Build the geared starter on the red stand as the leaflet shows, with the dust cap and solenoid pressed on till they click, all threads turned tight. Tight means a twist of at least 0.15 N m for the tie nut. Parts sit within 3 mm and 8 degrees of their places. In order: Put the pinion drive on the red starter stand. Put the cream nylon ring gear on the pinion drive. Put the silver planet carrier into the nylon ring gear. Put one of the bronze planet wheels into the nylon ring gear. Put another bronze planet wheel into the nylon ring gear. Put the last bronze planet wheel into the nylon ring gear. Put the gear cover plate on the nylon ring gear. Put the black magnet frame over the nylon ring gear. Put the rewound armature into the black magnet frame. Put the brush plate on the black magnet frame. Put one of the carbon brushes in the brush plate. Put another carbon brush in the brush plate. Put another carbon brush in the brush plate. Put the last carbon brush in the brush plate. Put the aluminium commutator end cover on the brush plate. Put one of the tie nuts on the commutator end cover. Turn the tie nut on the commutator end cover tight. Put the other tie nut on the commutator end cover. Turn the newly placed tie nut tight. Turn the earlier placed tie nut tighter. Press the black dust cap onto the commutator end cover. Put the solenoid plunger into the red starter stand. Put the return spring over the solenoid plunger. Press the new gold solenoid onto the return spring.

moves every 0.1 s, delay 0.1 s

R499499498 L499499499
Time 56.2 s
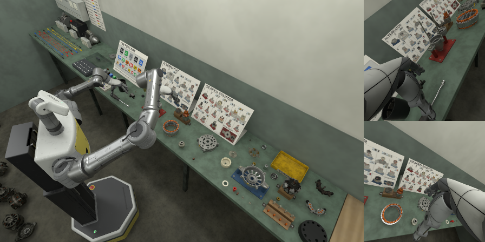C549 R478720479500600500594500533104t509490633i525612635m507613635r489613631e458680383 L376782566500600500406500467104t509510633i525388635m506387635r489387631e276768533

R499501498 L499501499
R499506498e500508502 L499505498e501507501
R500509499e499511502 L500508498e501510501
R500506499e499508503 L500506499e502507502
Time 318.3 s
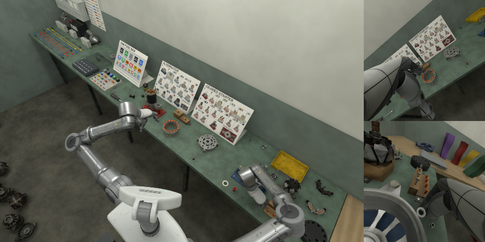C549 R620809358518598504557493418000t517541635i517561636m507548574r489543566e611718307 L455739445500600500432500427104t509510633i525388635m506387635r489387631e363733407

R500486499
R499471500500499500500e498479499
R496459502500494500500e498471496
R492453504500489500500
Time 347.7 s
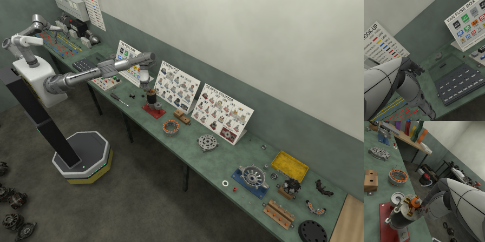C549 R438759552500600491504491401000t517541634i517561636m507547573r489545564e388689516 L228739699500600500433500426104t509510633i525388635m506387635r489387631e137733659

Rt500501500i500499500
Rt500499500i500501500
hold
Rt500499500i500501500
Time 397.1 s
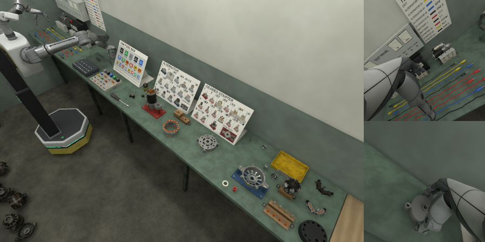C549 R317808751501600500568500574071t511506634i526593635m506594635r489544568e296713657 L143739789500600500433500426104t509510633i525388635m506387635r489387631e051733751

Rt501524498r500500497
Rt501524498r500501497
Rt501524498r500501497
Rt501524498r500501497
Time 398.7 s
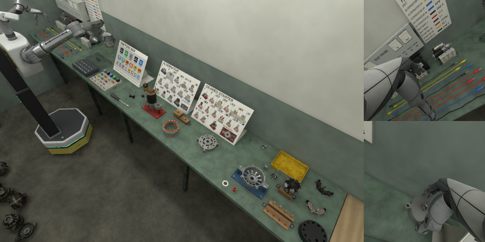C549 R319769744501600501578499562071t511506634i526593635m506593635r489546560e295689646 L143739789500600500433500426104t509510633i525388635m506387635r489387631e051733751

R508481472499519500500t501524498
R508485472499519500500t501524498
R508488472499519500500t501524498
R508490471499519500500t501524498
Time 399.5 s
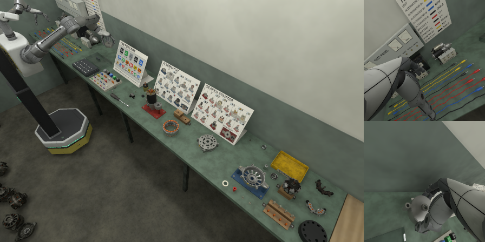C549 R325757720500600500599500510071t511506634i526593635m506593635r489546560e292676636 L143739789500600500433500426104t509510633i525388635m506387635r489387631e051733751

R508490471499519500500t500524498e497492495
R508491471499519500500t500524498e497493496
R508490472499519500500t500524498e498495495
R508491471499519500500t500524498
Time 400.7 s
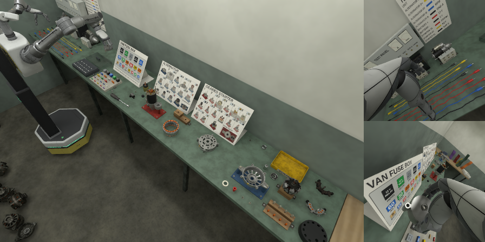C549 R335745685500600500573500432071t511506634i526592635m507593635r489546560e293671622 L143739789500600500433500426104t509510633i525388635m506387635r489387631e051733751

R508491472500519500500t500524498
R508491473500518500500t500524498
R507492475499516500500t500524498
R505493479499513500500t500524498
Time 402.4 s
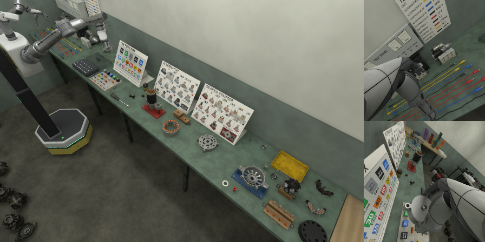C549 R341739666500600499539499408071t511506634i526592635m507593635r489546560e296672612 L144739788500600500433500426104t509510633i525388635m506387635r489387631e053733748

Rt500524498 B497465501
Rt500524498 B496459500
Rt500524498 B495453500
Rt500524498 B495448501
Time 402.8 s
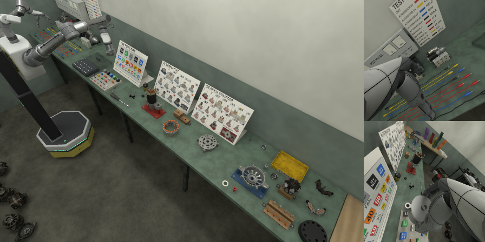C549 R352739654499600500539500408071t511506634i526592635m507593635r489546560e306672601 L155739776500600500433500426104t509510633i525388635m506387635r489387631e063732737

Rt500524498 B495444501
Rt500524498 B495439500
Rt500524498 B494435500
Rt500524498 B494433501
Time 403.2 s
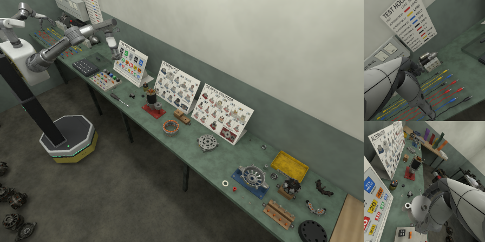C549 R368739637500600500539500408071t511506634i526592635m507593635r489546560e323672583 L171739758500600500433500426104t509510633i525388635m506387635r489387631e080733719

Rt500524498 B493432501
Rt500524498 B493430501
Rt501524498 B493429501
Rt501524498 B494429500
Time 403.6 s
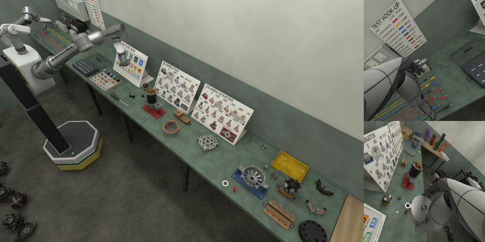C549 R388739614499600500540500408071t511506634i526592635m507593635r489546560e343672561 L191739735500600500433500426104t509510633i525388635m506387635r489387631e099733696

Rt501524498 B494430500
Rt501524498 B494433501
Rt501524498 B494435501
Rt501524498 B494438500
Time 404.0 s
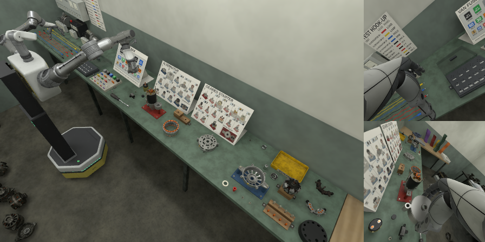C549 R410740592499600500540500408071t511506634i526592635m507593635r489546560e364672539 L212738712500600500433500426104t509510633i525388635m506387635r489387631e120733673

Rt501524498 B494442500
Rt501524498 B495446501
Rt501524498 B495451501
Rt501524498 B496457500
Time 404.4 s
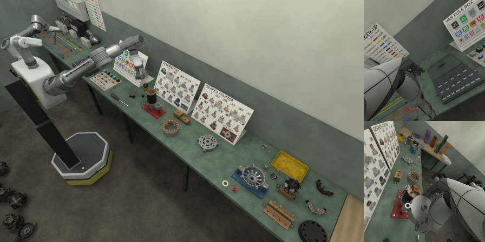C549 R427739573499600500540500408071t511506634i526592635m507593635r489546560e382672520 L229738693500600500433500426104t509510633i525388635m506387635r489387631e138733654

Rt501524498 B497463500
Rt501524498 B497469501
Rt501524498 B497476501
Rt501524498i499488499 B498483500
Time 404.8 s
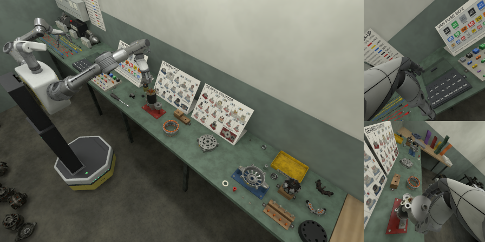C549 R439740561499600500540500408071t511506634i526592635m507593635r489546560e393672508 L241738681500600500433500425104t509510633i525388635m506387635r489387631e149733641

Rt501524498 B499491500
Rt501524499m499489499
Rt501524499
Rt501524499
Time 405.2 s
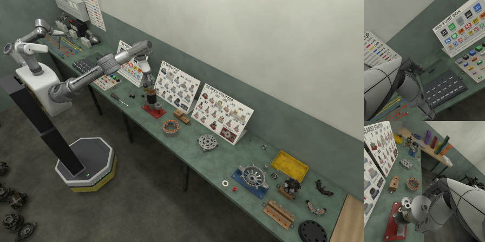C549 R442739557499600500540500408071t511506634i526592635m507593635r489546560e397672504 L244738677500600500433500425104t509510633i525388635m506387635r489387631e152733638

Rt501524498
Rt501525498
Rt501524498
Rt501524498
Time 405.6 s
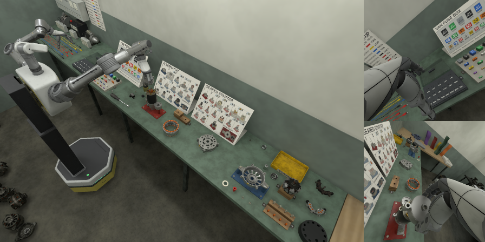C549 R441739558499600500540500408071t511506634i526592635m506593636r489546560e396672504 L243739677500600500433500425104t509510633i525388635m506387635r489387631e152733638

Rt501524498
Rt501524498
Rt501524498
R501502496t501524498
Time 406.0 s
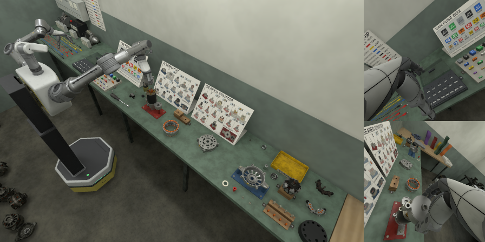C549 R441739558499600500540500408071t511506634i526592635m506593636r489546560e396672504 L243739678500600500433500425104t509510633i525388635m506387635r489387631e152733638

R504510490t501524498
R507517486t501524498
R507519486500501499500t501524498
R505515489t501524498m501489498
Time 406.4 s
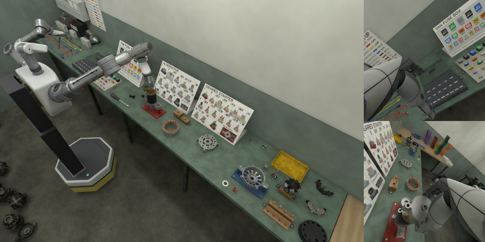C549 R443744555499600500540500408071t511506634i526592635m506593636r489546560e398674502 L243739678500600500433500425104t509510633i525388635m506387635r489387631e152733638

R502507494t501524498
Rt501524498
Rt501524498
Rt501524498
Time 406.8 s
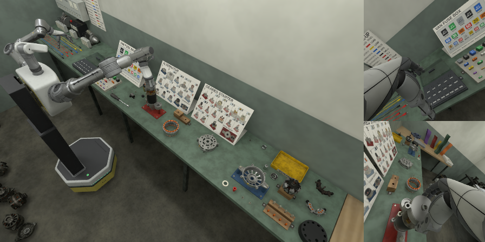C549 R445748552500600500539500408071t511506634i527592635m507593635r489546560e399676500 L244739677500600500433500425104t509510633i525388635m506387635r489387631e152733638

Rt501524498
Rt501524498
R499501499501500501500t501524498
R498503499t501524498
R499504498t501524498
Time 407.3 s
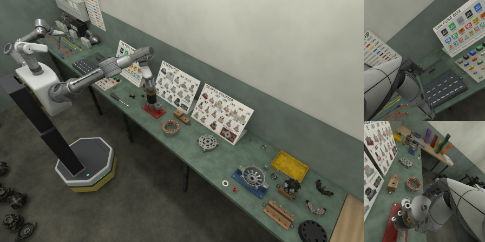C549 R444748552499600500539501408071t511506634i527592635m507593635r489546560e399676500 L243739677500600500433500425104t509510633i525388635m506387635r489387631e152733638

R499504498t501524498i498488499
R499505499501500500500t501524498
R500505499t501524498
R500504498t501524499
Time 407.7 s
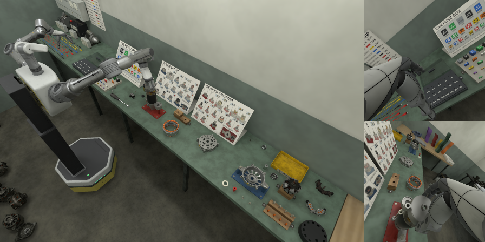C549 R444751552499600501539501408071t511506634i526592635m507593635r489546560e399677500 L243739677500600500433500425104t509510633i525388635m506387635r489387631e152733638

R499504499t501524499
R499505499t502524499
R499505499t502525499
R499504499t502525499
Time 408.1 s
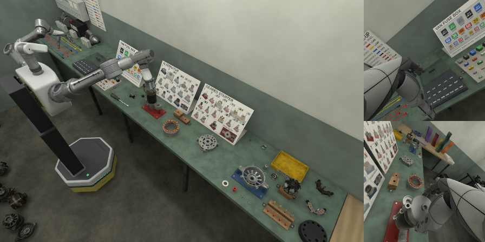C549 R444754552499600501539501408071t511505634i526592635m507593635r489546560e400678500 L243739677500600500433500425104t509510633i525388635m506387635r489387631e152733638

R499504499t502525498
R500504499t502524498
R500504499t502524498
R499504499t502524498
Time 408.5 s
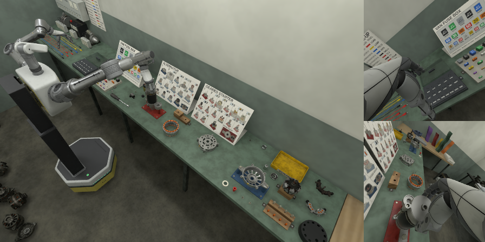C549 R444756552499600501539501408071t511506634i526592635m507593635r489546560e400679501 L243739677500600500433500425104t509510633i525388635m506387635r489387631e152733638

R499505499t502524499m499489499
R499505499t502524499
R499504499t502524498
R500502499t502524498
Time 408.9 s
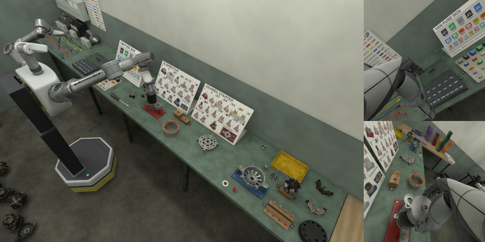C549 R444758552499600501539501408071t511506634i526593635m506593636r489546560e401680501 L244739677500600500433500425104t509510633i525388635m506387635r489387631e152733638

Rt502524498
Rt502524498
Rt502524498
R500499499t502524498
Rt502524498
Rt502524498m501489498
Rt502524498
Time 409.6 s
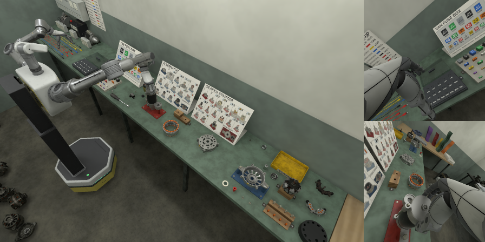C549 R444758552499600501539501408071t511506634i526593635m506593635r489546560e401680501 L243739677500600500433500425104t509510633i525388635m506387635r489387631e152733638

Rt501523499
R500500499t501511500i499494500m500495500
Rt500500499i499500500m499500500
Rt500499500i500501500m500501500
Ri500501500m500501500
Ri500501500m500501500
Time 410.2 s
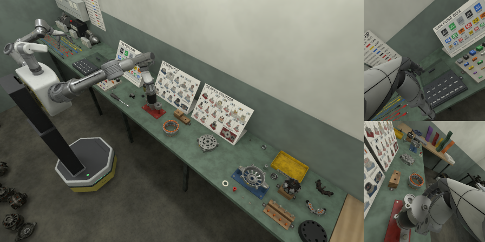C549 R444759552500600501539501408074t511504633i526594635m506595635r489546560e401680501 L243739677500600500433500425104t509510633i525388635m506387635r489387631e152733638

Rt500499500i500502500m500501500
Rt500497500i500504500m500504500
Ri500503500m500503500
Rt500499500i500503500r500499503
Rt500502500i500501500r500498506
Rr500497507
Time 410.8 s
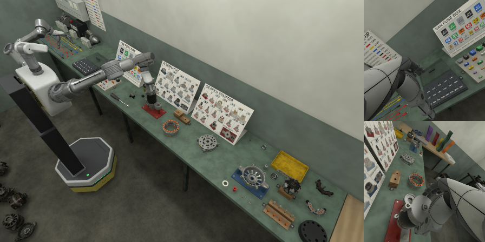C549 R444759552499600501539501408081t510501634i526598635m506598635r489546561e401680501 L243739677500600500433500425104t509510633i525388635m506387635r489387631e152733638

Rr500499506
Rr500499505
Rr500500503
hold
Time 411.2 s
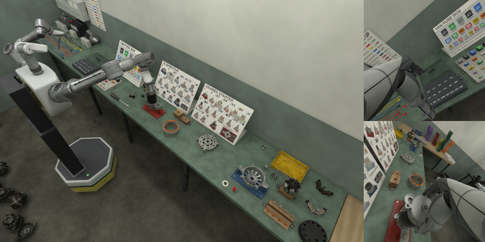C549 R444759552499600501539501408080t511503634i526599635m506598635r489544569e401680501 L243739677500600500433500425104t509510633i525388635m506387635r489387631e152733638

R499492498r500500501
R499481498
R499475498
R499475498
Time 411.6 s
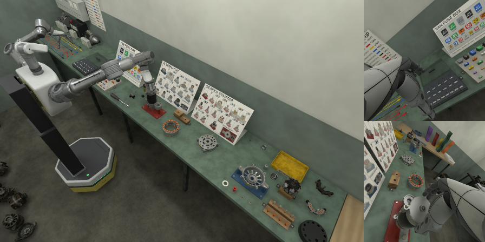C549 R444755552499600501539501408080t511503634i526599635m506598635r489543571e400679500 L244739678500600500433500425104t509510633i525388635m506387635r489387631e152733638

R500482499
R500493499
hold
hold
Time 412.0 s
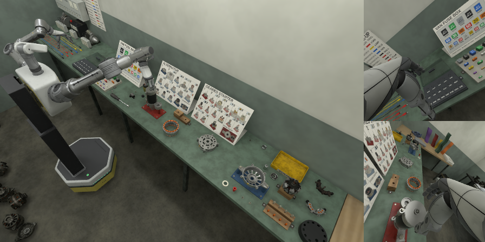C549 R444747552499600501539501408080t511503634i526599635m506598635r489543571e399676499 L243739677500600500433500425104t509510633i525388635m506387635r489387631e152733638

hold
Ri499501500m500499500
Rt500497501i497504501m499483495
Rt499492500i494509500m499459477
Rt498489499i493511499m500455458
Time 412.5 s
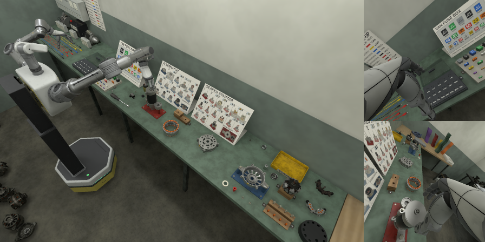C549 R444748552499600501539501408079t511502634i525601635m506593634r489543571e399676499 L243739677500600500433500425104t509510633i525388635m506387635r489387631e152733638

Rt499491499i494508499m501470457
hold
hold
Rm500500494
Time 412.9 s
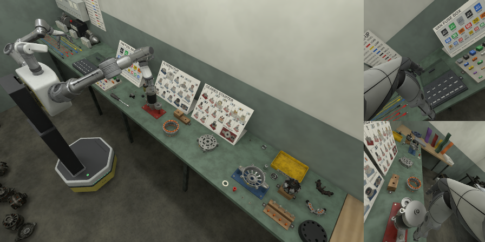C549 R444748552499600501539501408073t509490633i517612634m506547587r489543571e399676499 L243739677500600500433500425104t509510633i525388635m506387635r489387631e152733638

hold
R499494500500499500500
R498486501
R495483504500497500500
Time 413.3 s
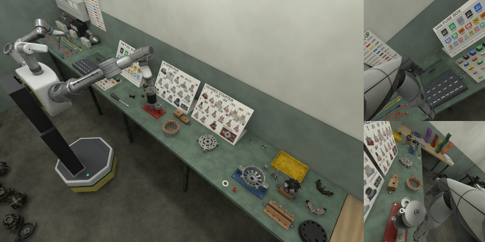C549 R444747552499600501540501408073t509490633i517610635m506547581r489543571e399676499 L244739677500600500433500425104t509510633i525388635m506387635r489387631e152733638

R491487507499495500500t500502501i499500500
R487493513499493500500t501505501i499496501
R484499518500491500500t501509501i499493501
R481506521500489500500t501510500i500491500
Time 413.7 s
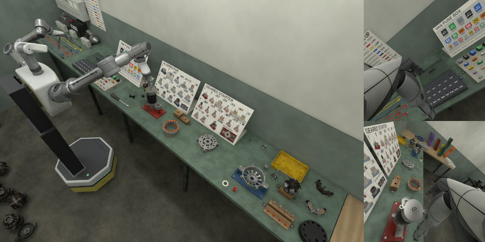C549 R441741556499600500546501411070t509492634i516609635m506547581r489543571e397674501 L243739677500600500433500425104t509510633i525388635m506387635r489387631e152733638

R480511521500489499500t501507500i500491499e497497515
R480514521500489499500i500491498
R479515521500489500500t500502498i500491495
R480515521500488500500t501506499i500490492
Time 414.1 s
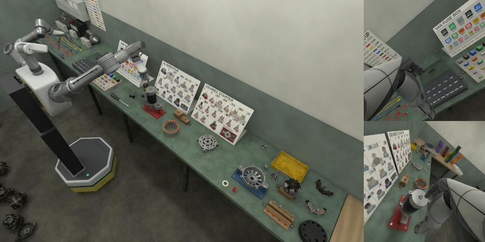C549 R432746566501600500561499420053t511502634i516596635m506547581r489543571e396672506 L243739678500600500433500425104t509510633i525388635m506387635r489387631e152733638

R480515521500488500500t502509496i500491490
R480515521500489500500t502510493i500491493
R480515521500489500500t502510490i501491497
R479515521500488500500t502510492i501490499
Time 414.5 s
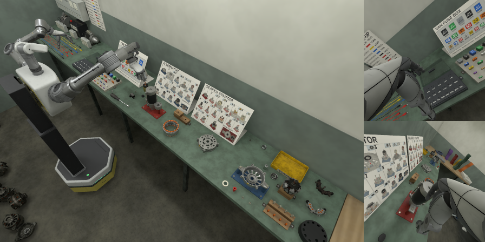C549 R424753576501600499574498432037t513512630i516583624m506547581r489543571e396673513 L243739678500600500433500425104t509510633i525388635m506387635r489387631e152733638

R480515521500488500500t502510496i501495500e496502521
R480515520500489500500t502508499i501495500e496502522
R480515521500489499500i501496500e496504522
R480516521501489499500t501504500i500496500e496505522
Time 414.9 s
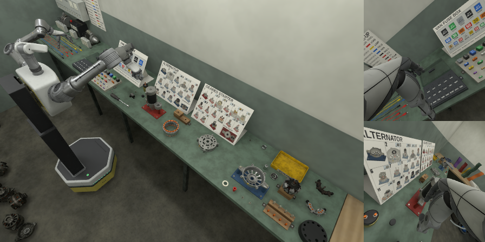C549 R414761587502600498585497448019t515525623i518573624m506547581r489543571e394675525 L243739678500600500433500425104t509510633i525388635m506387635r489387631e152733638

R481517520501489500500t501504500
R482518519500489500500t500502500i499500500
R483520518500490500500t500504499i500495499m500500499r500500499
R484522516501491500500t500502500i500499500m501500500r501500500
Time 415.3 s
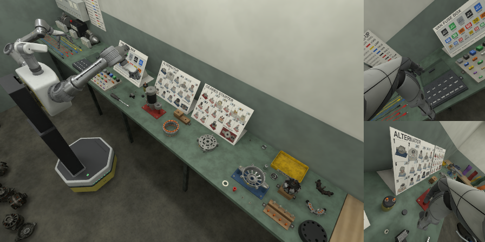C549 R405769597503600498593496463014t516529623i518571624m506547580r489543571e392678534 L243739678500600500433500425104t509510633i525388635m506387635r489387631e152733638

R486525514501492500500t500504499i500496499m500500499r500500499
R489527511500493500500t500501500i500501500m500500501r500500501
R491530508501495500500
R493531505501496500500
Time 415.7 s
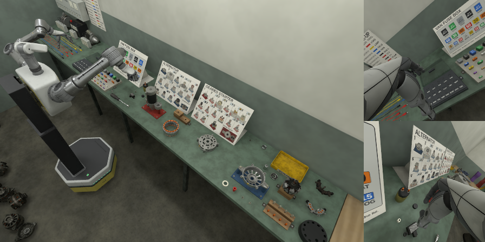C549 R400781604503600498597496474010t517532622i518569623m507547580r489543571e392685542 L243739678500600500433500425104t509510633i525388635m506387635r489387631e152733638

R495531504501497500500i500501500
R497530502501498500500
R499529500e498517514
R500527498e498516513
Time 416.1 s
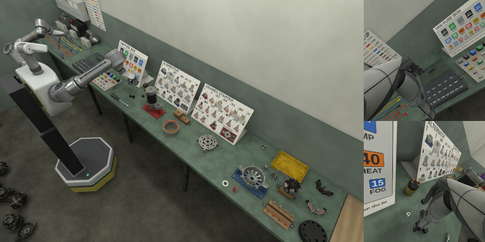C549 R398795606503600499597496478011t517532622i518570623m507547581r489543572e392692548 L243739678500600500433500425104t509510633i525388635m506387635r489387631e152733638

R500523498e500517510
R500520498e500516508
R500517498500500500500e500515507
R500511499
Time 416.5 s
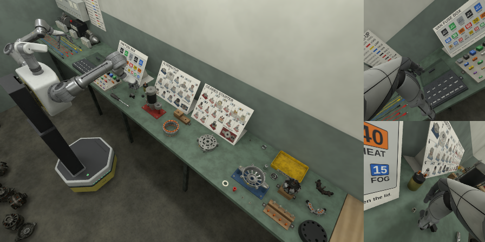C549 R398804606503600499597496478011t517532622i518570623m507547581r489543572e392697551 L243739678500600500433500425104t509510633i525388635m506387635r489387631e152733638

hold
R500500498
hold
hold
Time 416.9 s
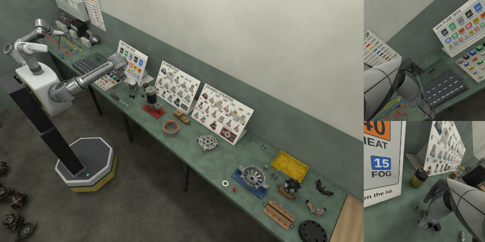C549 R398807606504600499597496478011t517532622i518570623m507547581r489543572e392700552 L243739678500600500433500425104t509510633i525388635m506387635r489387631e152733638

R501501500500502500500
R501504503500506500500
R501507504500508499500
R502508504501508499500
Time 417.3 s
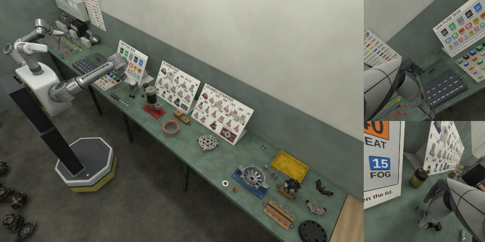C549 R398808606504600499596496474011t517532622i518570623m507547581r489543572e392701553 L243739677500600500433500425104t509510633i525388635m506387635r489387631e152733638

R502510503501506500500
R501512501500503500500
R500509499
hold
